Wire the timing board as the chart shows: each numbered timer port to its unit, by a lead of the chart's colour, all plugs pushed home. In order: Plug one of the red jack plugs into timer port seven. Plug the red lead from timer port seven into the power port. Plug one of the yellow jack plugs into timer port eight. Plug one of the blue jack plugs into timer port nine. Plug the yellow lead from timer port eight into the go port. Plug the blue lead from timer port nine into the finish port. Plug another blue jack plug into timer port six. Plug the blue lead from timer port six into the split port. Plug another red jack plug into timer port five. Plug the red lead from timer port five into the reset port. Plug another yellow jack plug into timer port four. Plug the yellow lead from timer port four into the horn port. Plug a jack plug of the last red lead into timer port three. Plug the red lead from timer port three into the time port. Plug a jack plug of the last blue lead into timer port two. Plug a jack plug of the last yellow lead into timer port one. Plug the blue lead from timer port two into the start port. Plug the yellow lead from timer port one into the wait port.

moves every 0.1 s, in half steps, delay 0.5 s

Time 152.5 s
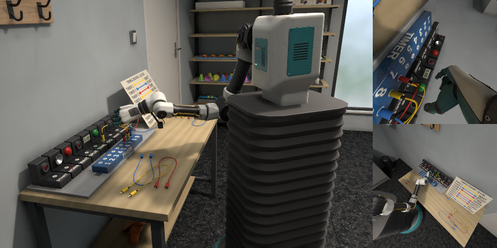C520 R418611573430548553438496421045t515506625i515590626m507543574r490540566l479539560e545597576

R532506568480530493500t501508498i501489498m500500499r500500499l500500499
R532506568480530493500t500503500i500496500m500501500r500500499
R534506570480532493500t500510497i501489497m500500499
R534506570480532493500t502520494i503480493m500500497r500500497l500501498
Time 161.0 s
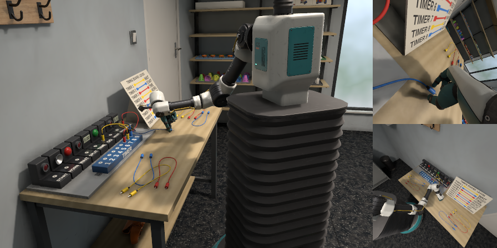C520 R473641628526597497512500599014t515526625i516566625m506544569r490541561l478541555e539587596

R502448499m500500502r500499502l501498502
R502458499i500499500m500500502
R502472499
hold
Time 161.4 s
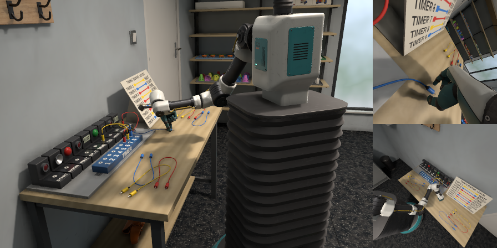C520 R473639628526597497512500599017t515524625i515569626m506544571r490541564l478541558e539586598

hold
hold
hold
hold
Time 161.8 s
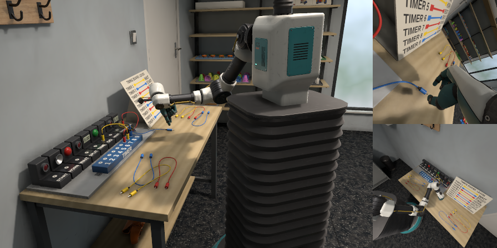C520 R473630628526597497512499599015t515526625i515568625m506543573r490540566l479539560e540584601

R499496498
hold
hold
R502498499
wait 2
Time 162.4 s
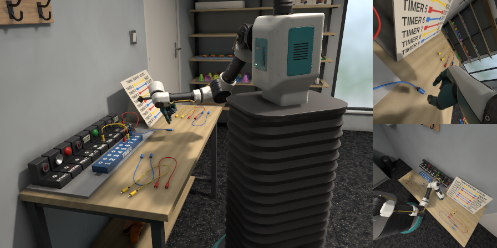C520 R473629628526597497512500599015t515526625i515568625m506543574r490540566l479539560e539584602

Rt500496501i499505501
Rt500485502i499518502
Rt500472501i500527501
Rt500468498i501528498
Rt500476496i501520496
Rt500488497
hold
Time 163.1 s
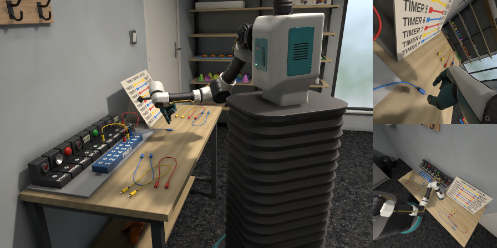C520 R473629628526597497512500599018t515524625i515571626m506543574r490540566l479539560e539584602

hold
R502496499497498500500t500505501i500494500
R502494496494494499500t500511501i500488500
R502492493490486497500t500514501i500488499
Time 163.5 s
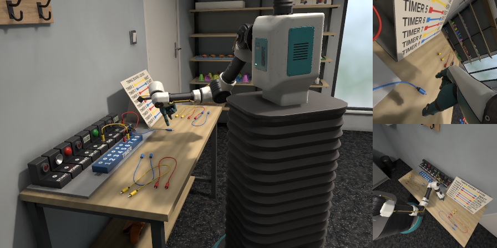C520 R473629628526597497512500599067t515490624i515602625m506544574r490540566l479539560e539584602

R504490492486480495500t500512498i500488490
R503488490482478493500t500511492i500487483
R503488490481476492500t501513483i501489485
R501488489478472491500t501510485i501490492
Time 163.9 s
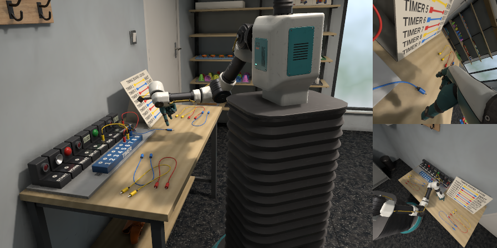C520 R473629628526596496510501599061t515493624i515596625m506544574r490540566l479539560e540583603

R501488489478472491500t500511490i501490498
R503486488478472491500t501510496
R503486488478472491500t501510499i501495500
R501488489480472493500t500502500i500499500
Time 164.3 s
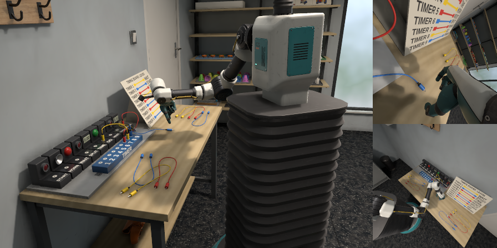C520 R474627626532594489494513599035t516511617i516578610m506544574r490540566l479539560e542580608

R501488489480474493500t500499500i501497499m500500498r500500498l500501498
R501488489478474491500t500501500i500498500m500500501r499500500l500501500
R503488488478472491500t500503499m500500501
R503488488480472493500t501504500m500500501r500500501l500500501
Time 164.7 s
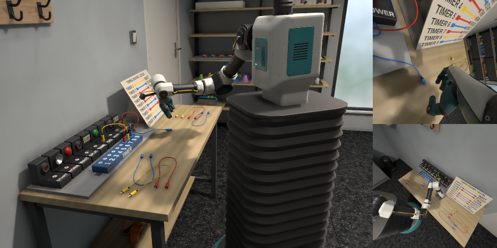C520 R474625624540590483477528593019t517522607i517569608m506544574r490540566l479539560e542576613

R503488488480474493500t500501499i500497499m500500499r500500499
R501488489478474491500t500502500i500499500m500500499r501500500
R500488487478472491500i500498499r500500499l500500499
R502488486480472493500t500500501i500501500m500500501r500500501l501500500
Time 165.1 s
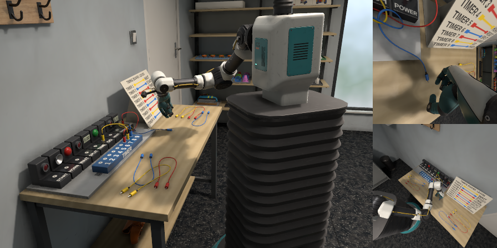C520 R475623622550584478461544581015t517525607i518566608m506543574r490540566l479539559e543571618

R502488486480474493500t500501500
R503488488478474491500
R503488488478472491500
R502490486480472493500
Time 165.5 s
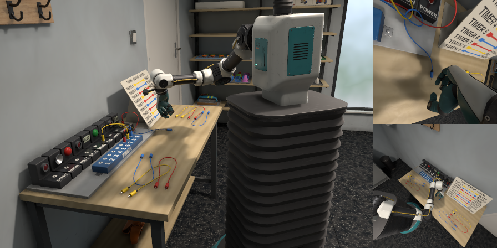C520 R476621619561576477448560561011t517528606i518565608m506543574r490540566l478539560e541566621

R503490485480474493500t500499500r500500499
R503490488481476492500
R501490489485480494500
R503492490489486496500
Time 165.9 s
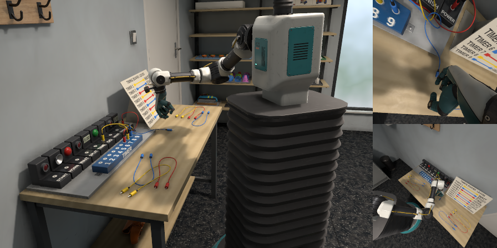C520 R477619617569569478442570542011t517529606i518566607m506543574r490540567l479539560e539565621

R502494493493490498500
hold
hold
R503496498500500500500
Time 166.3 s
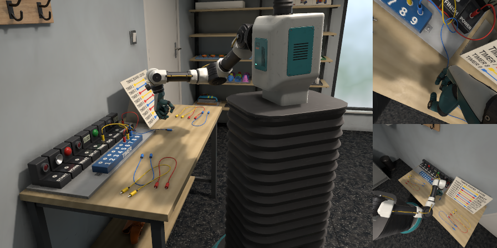C520 R477617614576562483441578520011t517528606i518566607m506543574r490540566l479539560e536566619

hold
hold
B498497502
B495492505
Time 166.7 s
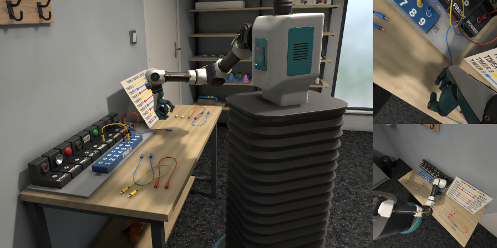C520 R477617613578561485441580513011t517528606i518566607m506543574r490540566l479539560e535567618

B491487508
B487482510
B483477513
B481472516
R503496500 B479469517
B478468518
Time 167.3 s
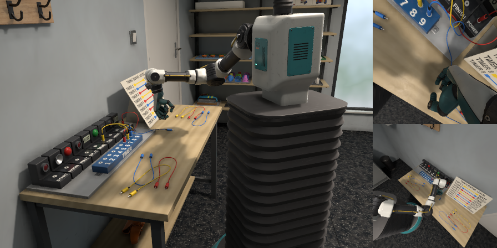C520 R477617614578560486441580513011t517528606i518566607m506543574r490540566l479539560e534567621

B477467519
B476466520
B477467519
B478469518
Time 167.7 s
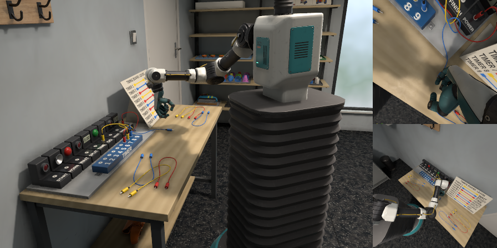C520 R477617621579561488440580510011t517528606i518566607m506543574r490540566l479539560e534566628

B480472516
B483475514
B486479512
B489484509
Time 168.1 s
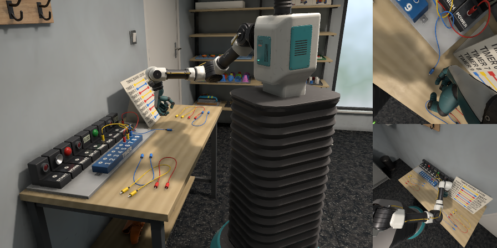C520 R477617633579561493440580506011t517528606i518566607m506543574r490540566l479539560e533567645

B493490506
B497495503
hold
hold
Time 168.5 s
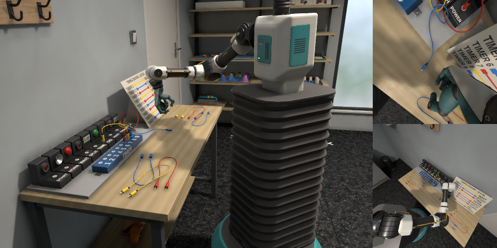C520 R476617642579561497439580504011t517528606i518566607m506543574r490540566l479539560e532566656

hold
hold
hold
R502498499497496502500
